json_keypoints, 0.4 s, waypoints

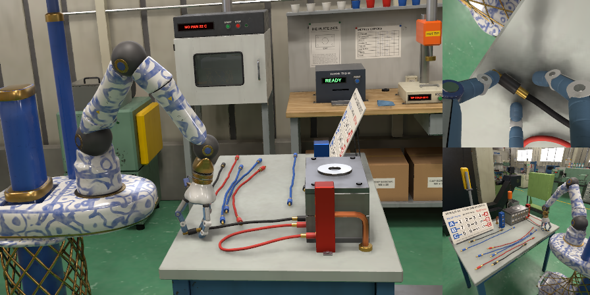R 368 -134 858, -18 -1 -98, 98 4 -18, 48, tips 0 -33 147, 28 16 146, -28 16 146. Base. Camera 543 -1727 1525, -5 97 -26, 100 4 -6
{"arm": {"points": [389.9, -132.5, 975.8, 334.3, -135.0, 864.2, 401.4, -132.2, 851.6], "thumb": [0.0, -32.7, 147.0], "index": [27.6, 15.8, 146.3], "middle": [-27.7, 15.9, 146.4]}, "base": [0.0, 0.0, 0.000]}

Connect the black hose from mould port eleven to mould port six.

{"arm": {"points": [393.0, -133.2, 972.4, 342.9, -134.5, 860.3, 392.9, -132.8, 849.7], "thumb": [0.0, -31.1, 147.4], "index": [16.5, 10.1, 146.2], "middle": [-16.3, 9.0, 146.3]}, "base": [0.1, 0.2, 0.000]}
